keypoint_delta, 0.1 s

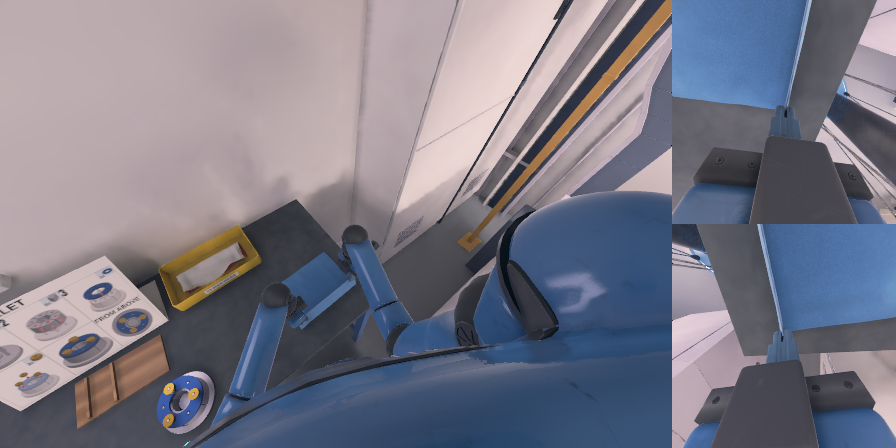R 55 836 361, -1 99 -15, -65 11 76, 2. L -118 842 213, 16 99 0, 65 -10 -76, 2. Base. Camera 906, 0 81 58, 100 0 0

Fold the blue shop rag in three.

R486502516506498493512499486 L489502515504498492510500485 B500500500
